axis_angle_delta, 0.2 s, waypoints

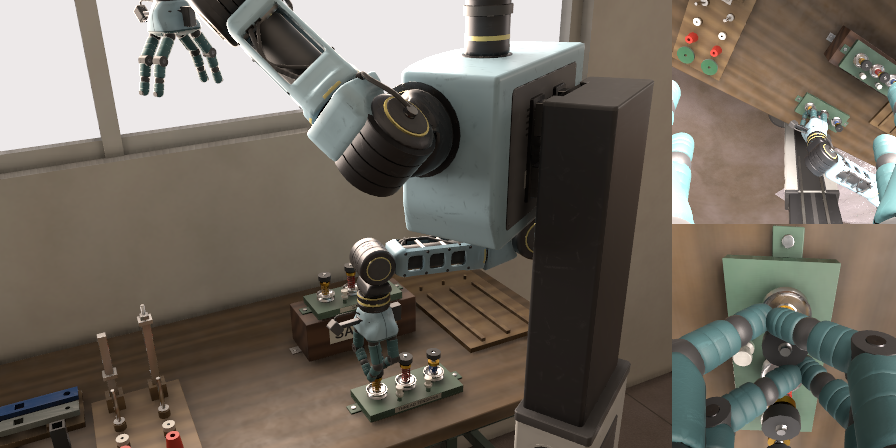R 243 17 78, 0 0 -100, 89 -45 0, 0, tips 19 -13 131, 19 -2 125, -19 13 132, -19 3 125. L 559 117 606, 0 0 -100, 0 -100 0, 112, tips 19 66 131, 19 -66 131, -19 -66 131, -19 66 131. Base. Camera -323 847 777, 57 -73 -37, -80 -59 -5

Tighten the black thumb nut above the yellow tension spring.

right position: 0.1 -0.1 0.0; rotation: 0.00 0.01 1.00 5.0; gripper: 2.3; thumb: 0.0 -0.6 0.1; index: 0.0 2.4 0.6; middle: 0.0 0.5 0.0; ring: 0.0 -2.5 0.7
left position: 0.0 0.0 0.0; rotation: 0.93 -0.37 -0.02 0.1
base: 0.0 0.0 0.0
